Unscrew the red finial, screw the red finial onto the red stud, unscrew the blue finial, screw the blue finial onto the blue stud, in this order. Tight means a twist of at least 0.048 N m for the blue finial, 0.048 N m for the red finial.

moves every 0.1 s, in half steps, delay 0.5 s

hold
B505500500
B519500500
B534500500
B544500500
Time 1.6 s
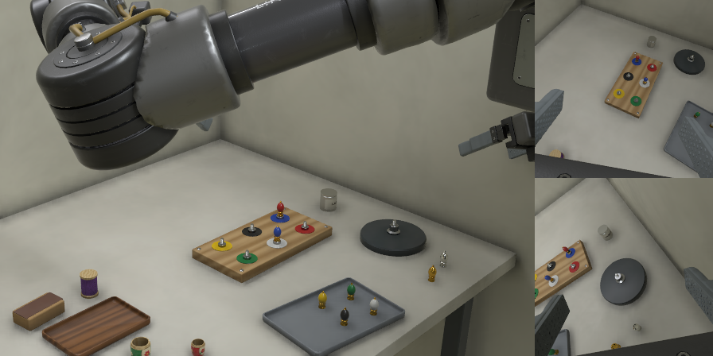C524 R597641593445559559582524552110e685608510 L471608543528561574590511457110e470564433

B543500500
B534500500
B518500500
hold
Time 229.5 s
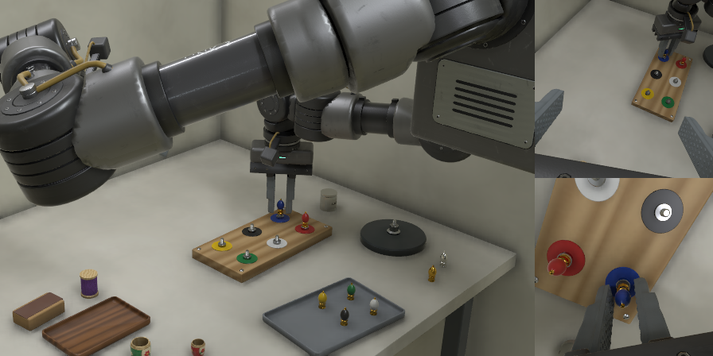C524 R513684619500600500400500495021e580624581 L455624557528561574590511457110e454580447

R500500500500382500500
R500500500499382499500e491484526
R500500500499380499500
R501498501500380500500
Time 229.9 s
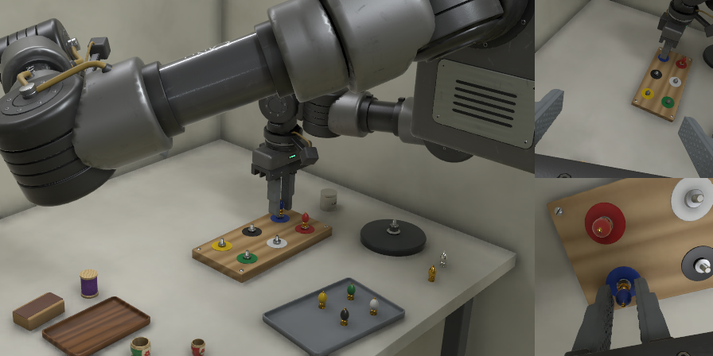C524 R513684619500600501445500416021e582625583 L455624557528561574590511457110e454580447

R500498500499380501500
R500498500500382500500
R500500500499382499500
R500500500499382499500
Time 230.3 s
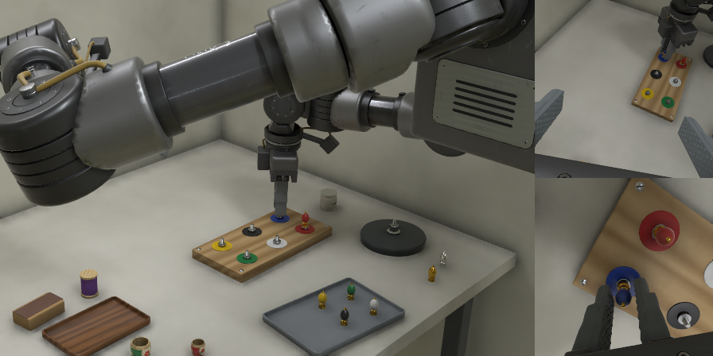C524 R513684619500600501525501403021e580622588 L455624557528561574590511457110e454580447

R500498500499382499500
R500498500500382500500
R501498501500382500500
R501500501499382501500
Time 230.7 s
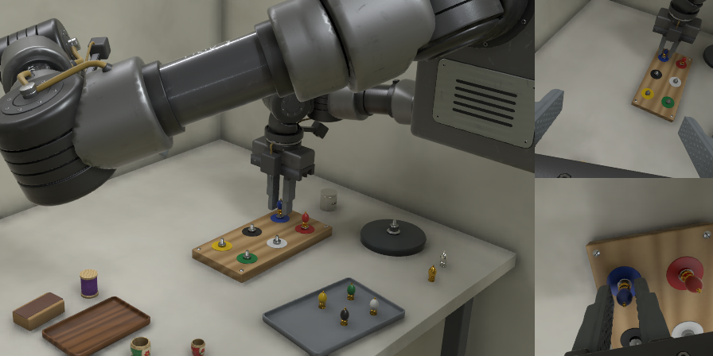C524 R513684619499600501589501455021e578617595 L455624557528561574590511457110e454580447

R501500499499408499500
R501500499499452499500
hold
hold
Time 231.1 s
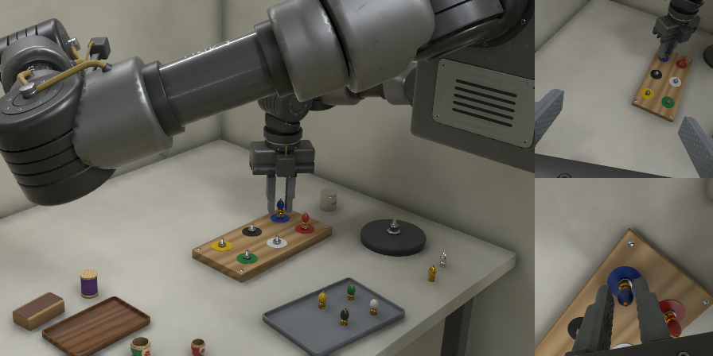C524 R513684619500600500593500536021e576610603 L455625557528561574590511457110e454580447

R499498501500500500492
hold
hold
R500500500500502500494
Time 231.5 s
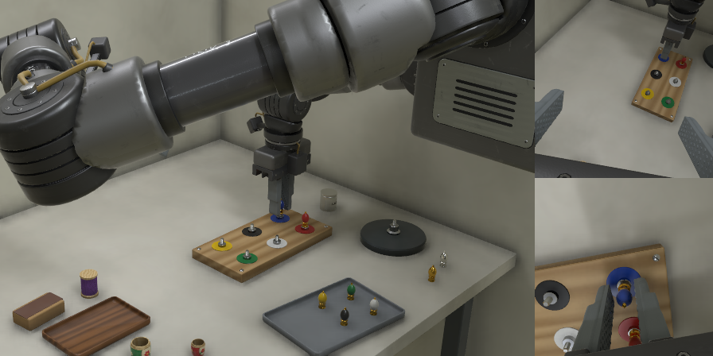C524 R513684619501600500562500578021e574607606 L455625557528561574590511457110e454580447

hold
hold
R500500500500524500500
R500500500501568501495e511524482
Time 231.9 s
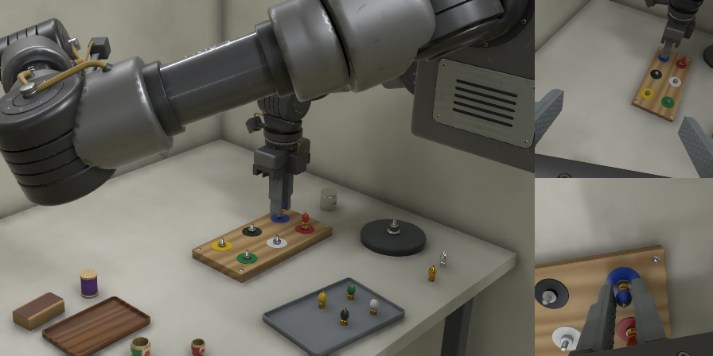C524 R513684619501600500562500578014e574606606 L455624557528561574590511457110e454580447

R500500500501604501500
R499500499499618501500
R499500499499620501500
R499500499500620500500e514536458
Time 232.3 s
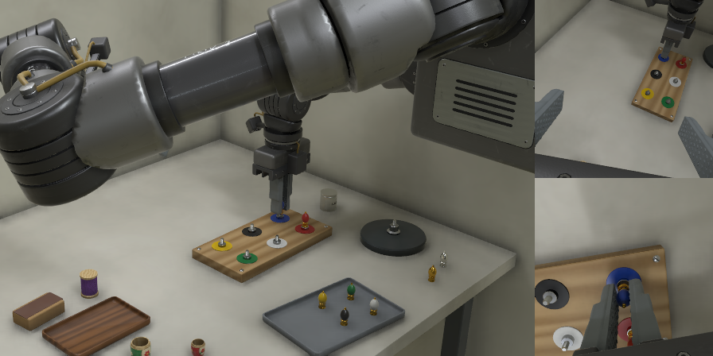C524 R513684619501600500564500577012e574607606 L455624557528561574590511457110e454580447

R499500499501620501500
R499500499500620500500
R499500499500620500500
R499500499499620501500
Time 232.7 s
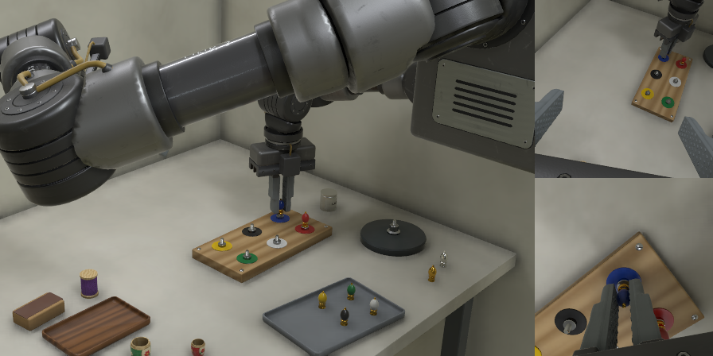C524 R513684619500600500596500528012e576611602 L455624557528561574590511457110e454580447

R497500500500620503500
R497500500500620500500
R499500501500620500500
R499500501499618501500
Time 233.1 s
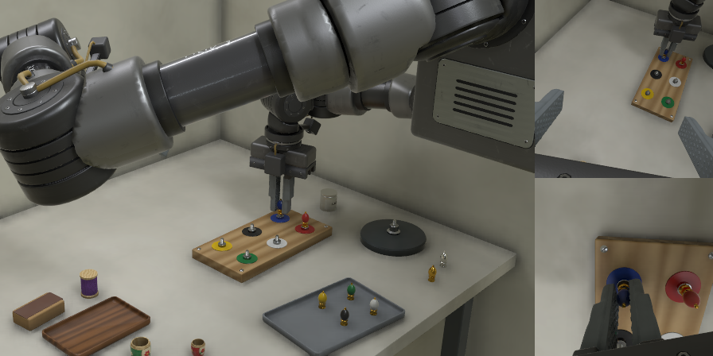C524 R513684619500600500579500439012e579619592 L455624557528561574590511457110e454580447

R499500501500620503500
R499500501500620500500
R499500501500622500500
R499500501500622500500
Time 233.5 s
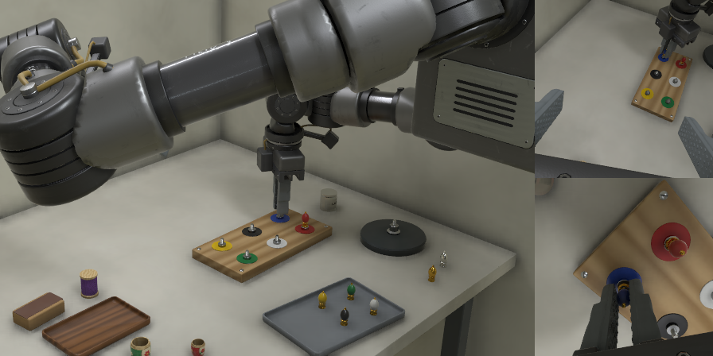C524 R513684619500600501508501400012e581623586 L455624557528561574590511457110e454580447

R499500501501620501500
R499502501501620501500
R499502501501618501500
R499502501500618500500
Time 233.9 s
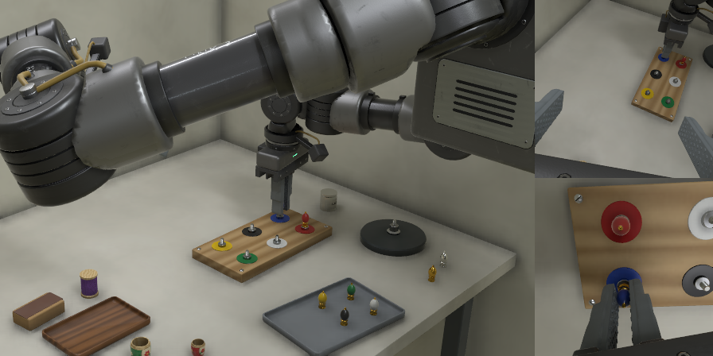C524 R513684619500600501439501420012e581625583 L455624557528561574590511457110e454580447

R499502501499618501500
R499502501501620501500
R500502500501618501500
R501502501500618500500
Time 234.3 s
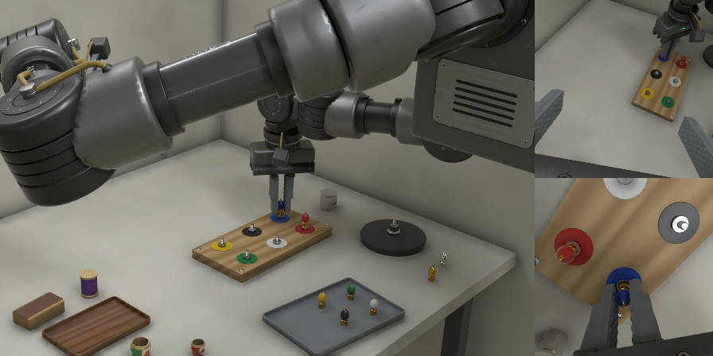C524 R513684619501600500400501504012e579624581 L455624557528561574590511457110e454580447

R500502500500618500500
R500502500500620500500e465476491
R500502500500594500500
R500502500500550500500
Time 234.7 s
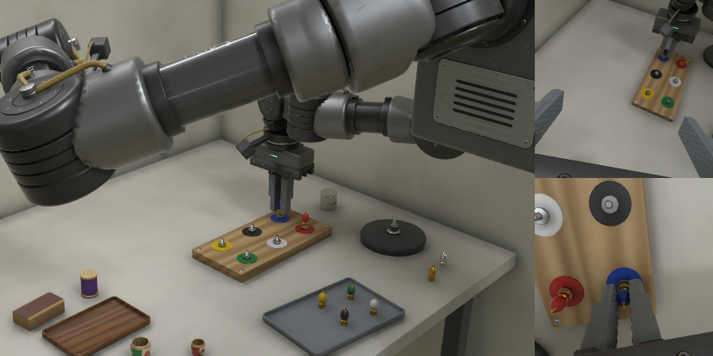C524 R513684619501600500436500577012e574621579 L455624557528561574590511457110e454580447

hold
hold
R500502500500498500510
R500502500499498499509
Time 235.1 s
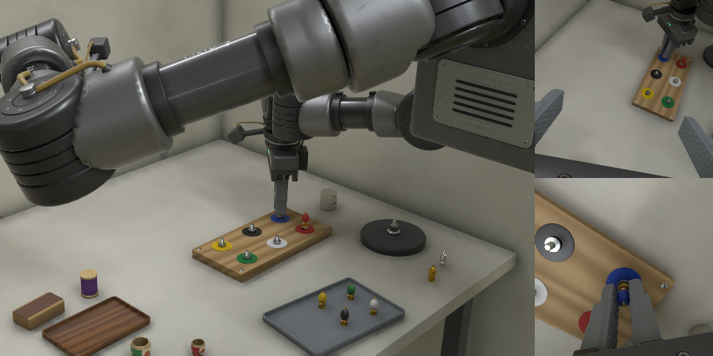C524 R513684619500600500513500599012e568617577 L455625557528561574590511457110e454580447

hold
R500502500500498500500
R500498500501492501500
R500498500500452500500
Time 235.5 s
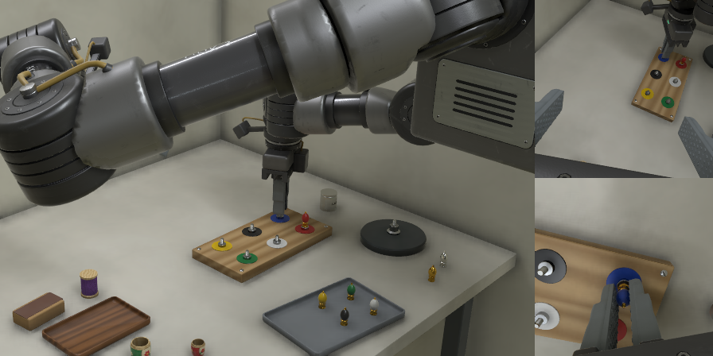C524 R513684619500600500526500597012e567616577 L455624557528561574590511457110e454580447

R501500501500410500500
R501500501500386500500
R503500500500380500500
R500500500500380500500
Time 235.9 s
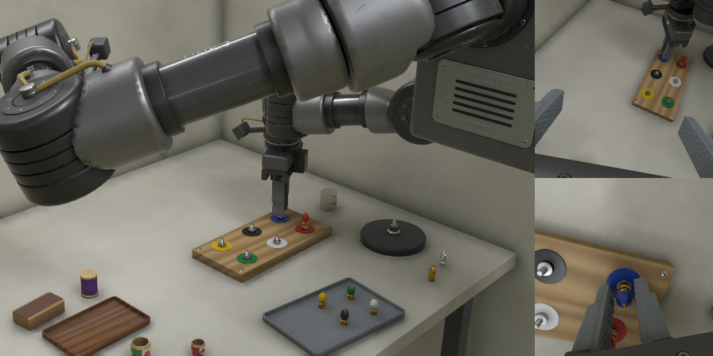C524 R513684619500600500525500597021e567616577 L455625557528561574590511457110e454580447

R501502499499382501500
R500500500499382501500
R501500501500382500500
R500498500500382500500
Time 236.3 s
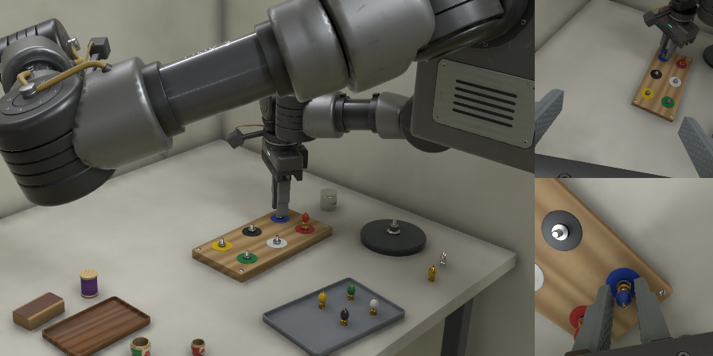C524 R513684619501600500464500593021e571619578 L455624557528561574590511457110e454580447

R500500500499382501500
R500500500499380501500
R501500501500382500500
R500500500500382500500
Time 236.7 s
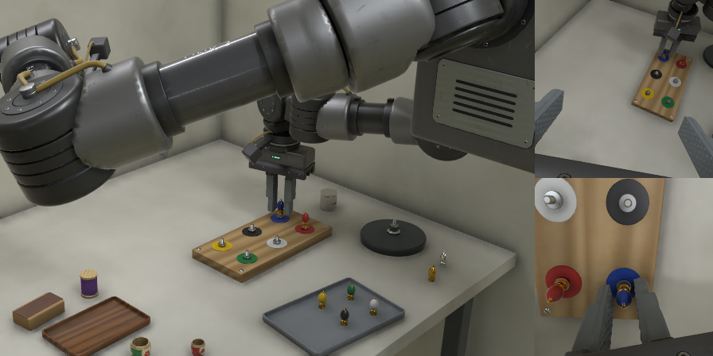C524 R513684619501600501403501526021e579624581 L455624557528561574590511457110e454580447

R500500500500380500500
R500500500500382500500
R500500500500382500500
R500500500499382499500
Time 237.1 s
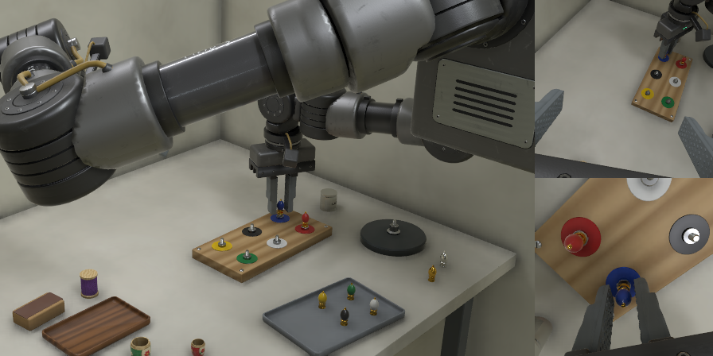C524 R513684619500600501411500454021e581625581 L455624557528561574590511457110e454580447

R500500500499382499500e490482531
R500498500500382500500
R500500500499382501500
R500500500499380499500
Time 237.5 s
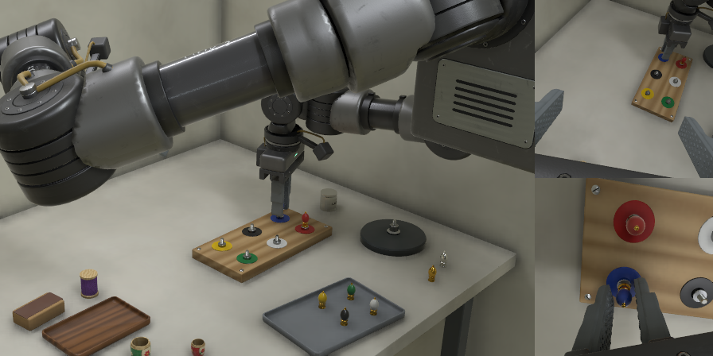C524 R513684619500600501474501403021e582625584 L455624557528561574590511457110e454580447

R500500500499382499500
R500498500500382500500
R500498500499382501500
R500498500499382499500
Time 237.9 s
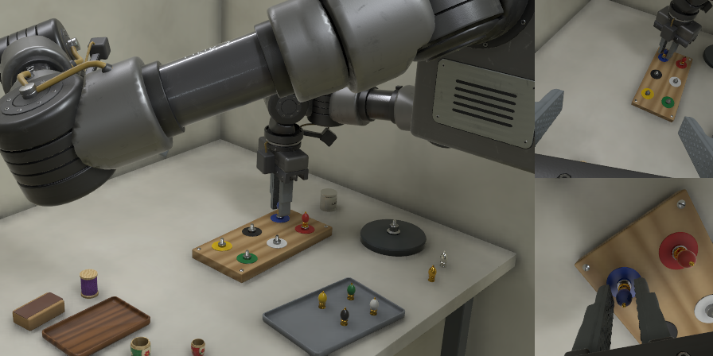C524 R513684619499600501555501416021e580622589 L455625557528561574590511457110e454580447

R501500501499382499500
R500500500500382500500
R501500499500390500500
R501498499500426500500
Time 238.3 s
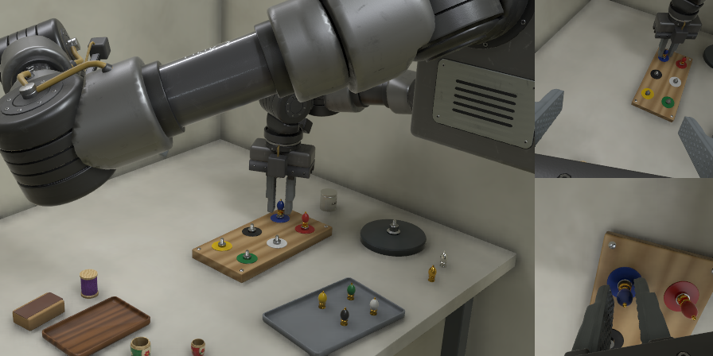C524 R513684619499600500600501495021e577614599 L455625557528561574590511457110e454580447

hold
hold
R499500501500502500492
hold
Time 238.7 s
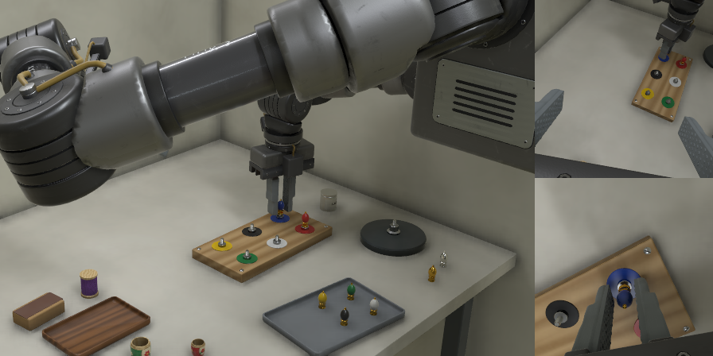C524 R513684619500600500572500570021e575608606 L455625557528561574590511457110e454580447

R500500500
R500500500500500500493
R500500500499500501494
hold
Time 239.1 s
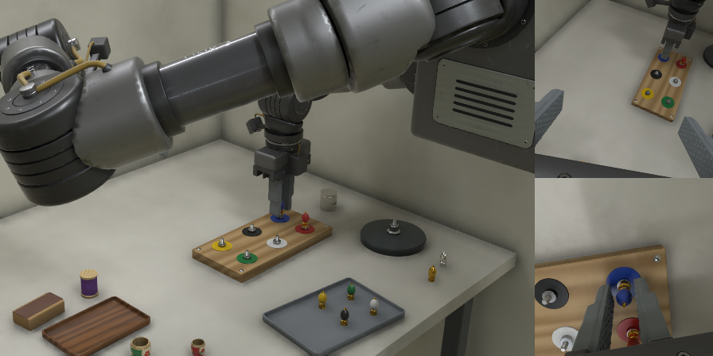C524 R513684619500600500562500578021e574607607 L455624557528561574590511457110e454580447

R500500500500508500495
R500500500500546500500e504514486
R500500500500590500500
R500500500500614500500
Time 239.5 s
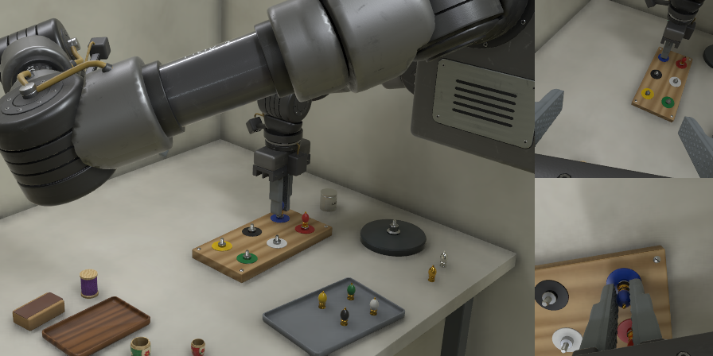C524 R513684619500600500562500578013e574607607 L455624557528561574590511457110e454580447

R499500499500620500500
R499500499500620500500e514536461
R499500499499618501500
R499500499499620501500
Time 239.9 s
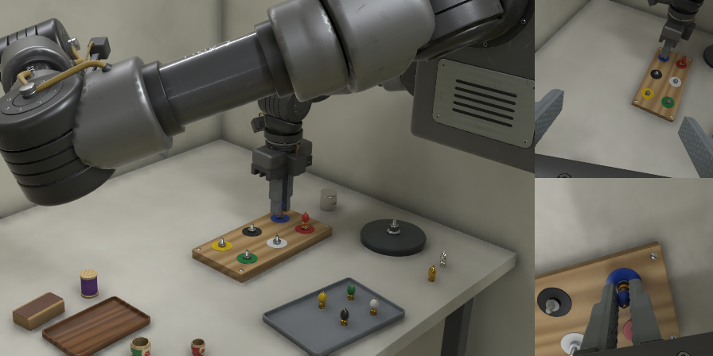C524 R513684619500600500583500556012e575609605 L455625557528561574590511457110e454580447

R499500499500620500500
R499500499500620500500
R499500499500620500500
R497500500500620500500
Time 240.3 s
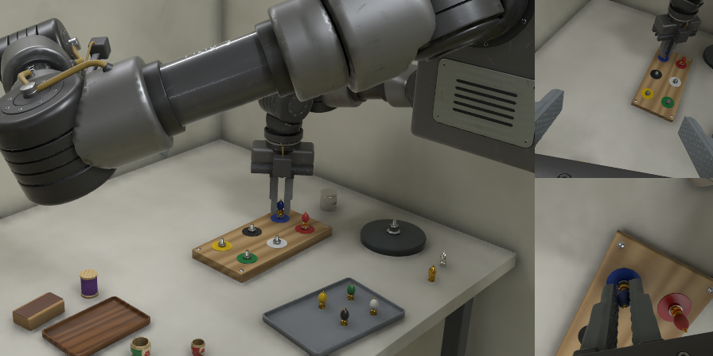C524 R513684619500600500597500477012e578615597 L455624557528561574590511457110e454580447

R497500500500620500500
R497500500500620503500
R497500500500620503500
R499500501499620501500
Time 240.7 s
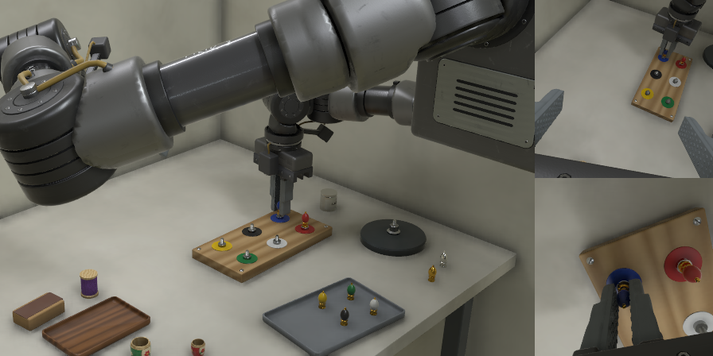C524 R513684619500600500547500412012e580621590 L455624557528561574590511457110e454580447

R499500501500618500500
R499500501500618500500
R499500501501620501500
R499500501501620501500
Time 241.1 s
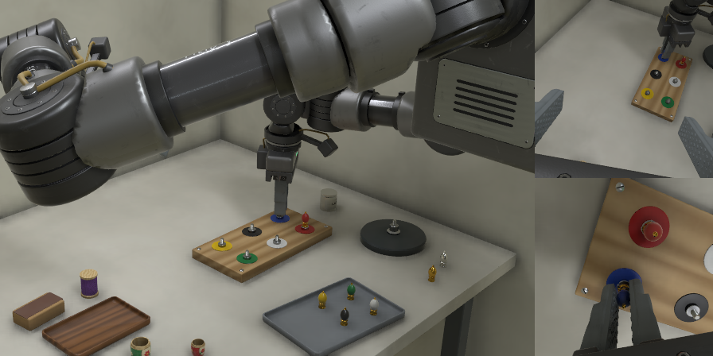C524 R513684619500600501476501403012e581623586 L455624557528561574590511457110e454580447

R499500501501618501500
R499500501499620501500
R499500501499620501500
R499500501500618500500
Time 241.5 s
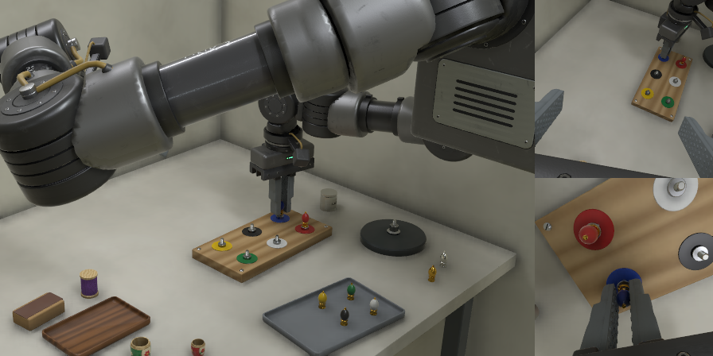C524 R513684619501600500407501463012e581625582 L455624557528561574590511457110e454580447

R499500501501618499500
R500500500500618500500
R500500500501618501500
R500500500500618500500e468480491
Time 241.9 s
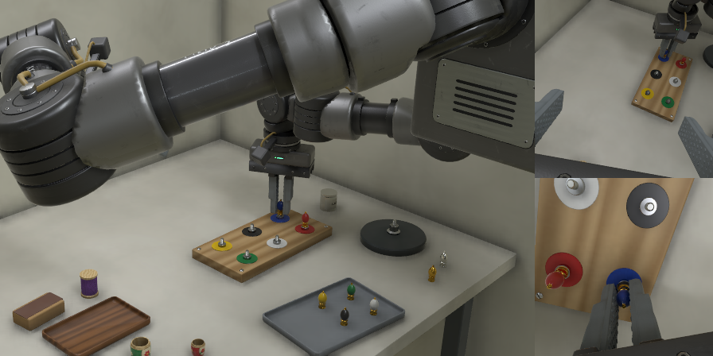C524 R513684619501600500406501535012e579624581 L455624557528561574590511457110e454580447

R500500500500610500500
R500500500500572500500
R500500500500530500500
hold
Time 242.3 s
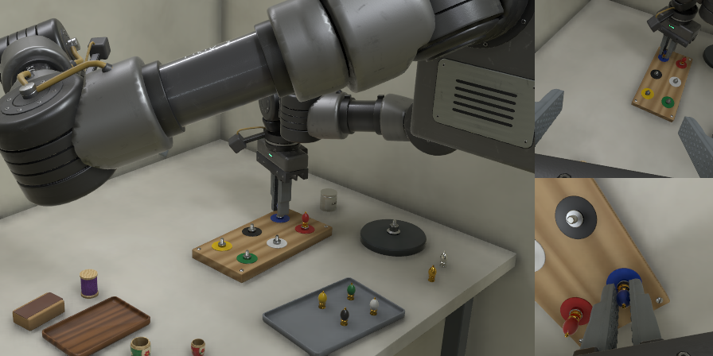C524 R513684619500600499473501596012e572620578 L455625557528561574590511457110e454580447

hold
R500500500500498500510
R500500500500498500509
hold
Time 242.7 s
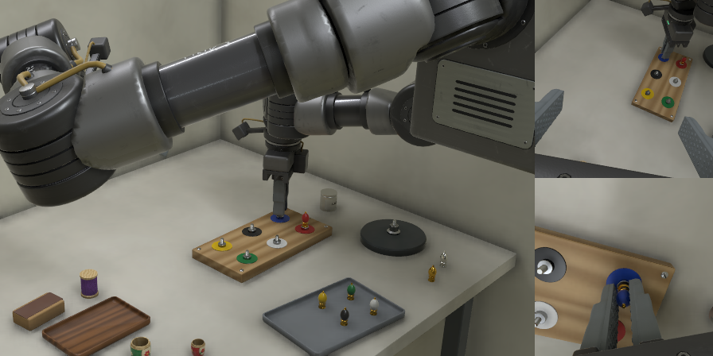C524 R513685619500600499525501597012e567617577 L455625557528561574590511457110e454580447

hold
R500500500500492500500
R501500501500454500500
R501500501500412500500
R503500500500386500500
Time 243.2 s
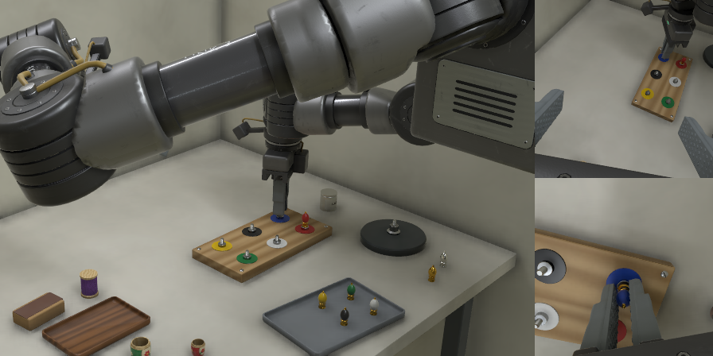C524 R513685619500600499525501597022e567617577 L455624557528561574590511457110e454580447

R501500499500382500500
R500500500500380500500
R500500500500382500500
R500500500499382501500
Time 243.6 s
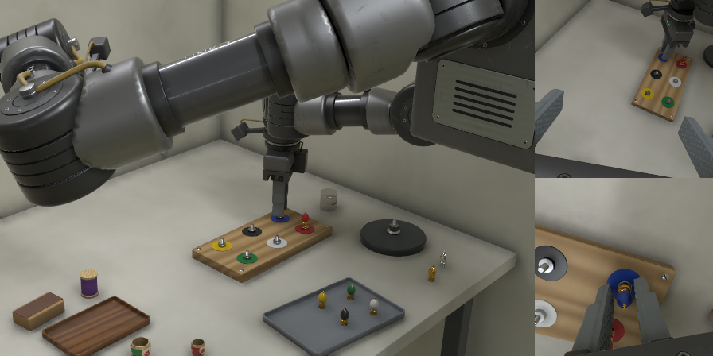C524 R513685619500600499513501599021e568617577 L455625557528561574590511457110e454580447

R501500499499382501500
R501498501499382501500
R500498500500382500500
R500500500500382500500
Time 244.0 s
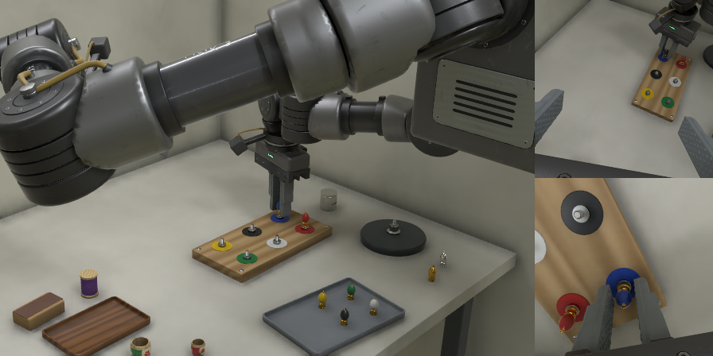C524 R513685619501600500437501577021e575622579 L455624557528561574590511457110e454580447

R500502500500382500500
R500500500499380501500
R500498500499382501500
R500498500500382500500
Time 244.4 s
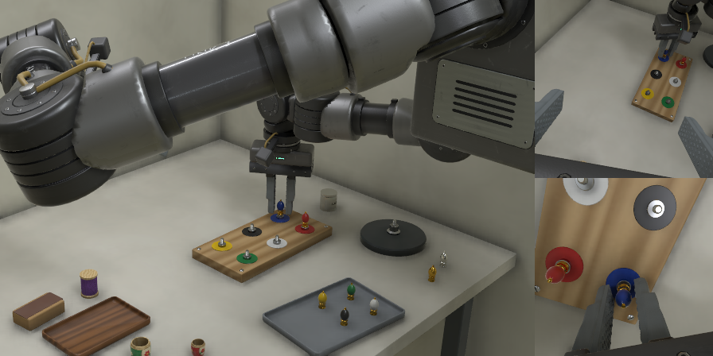C524 R513684619501600500400501494021e580624581 L455624557528561574590511457110e454580447

R500500500500382500500
R500500500500382500500e494484527
R500500500500382500500
R500498503500382500500
